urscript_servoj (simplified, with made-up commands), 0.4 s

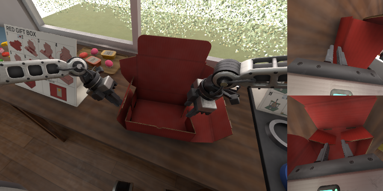R joints 98 40 -120 109 -94 52 -26, 424 -123 83, 11 19 -97, -99 -8 -13, 39. L joints 74 57 -96 100 -71 51 -152, 423 163 72, -1 -57 -82, -3 -82 57, 12. Torso joints 371. Base. Head 8 50. Camera 114 12 501, 64 9 -76, 14 -99 0
right: servoj([1.7187, 0.6899, -2.1003, 1.9086, -1.6453, 0.9014, -0.4451])
right: rq_move(164)
left: servoj([1.2930, 0.9997, -1.6838, 1.7481, -1.2311, 0.8839, -2.6587])
left: rq_move(227)
set_torso([0.371])
set_base([0.000, 0.000, 0.0000])
set_head([0.1455, 0.8642])

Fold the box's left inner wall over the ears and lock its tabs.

right: servoj([1.6894, 0.6799, -2.1147, 1.8776, -1.6523, 0.8912, -0.4527])
right: rq_move(158)
left: servoj([1.2930, 1.0010, -1.6558, 1.7472, -1.0974, 0.8710, -2.7294])
left: rq_move(177)
